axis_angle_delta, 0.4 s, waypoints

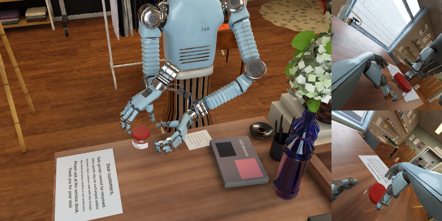R 387 -319 143, 0 0 -100, 38 -92 0, 99, tips 16 31 129, 25 146 128, 6 147 127, -11 147 122, -28 150 106. L 405 -251 84, -24 -95 -19, -97 25 -1, 108, tips 16 -27 127, 25 -151 128, 6 -151 127, -11 -152 122, -28 -154 105. Camera 1380 -442 988, -77 18 -62, 24 97 -2

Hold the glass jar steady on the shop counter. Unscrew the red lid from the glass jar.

right position: 0.1 0.0 -0.4; rotation: 0.96 -0.26 -0.09 0.2; gripper: 9.9; thumb: 0.0 0.0 0.0; index: 0.0 0.0 0.0; middle: 0.0 0.0 0.0; ring: 0.0 0.0 0.0
left position: -0.1 -0.5 -0.4; rotation: 0.67 0.31 0.68 0.4; thumb: 0.0 -0.1 0.0; index: 0.0 0.0 0.0; middle: 0.0 0.0 0.0; ring: 0.0 0.0 0.0; little: 0.0 0.0 0.0
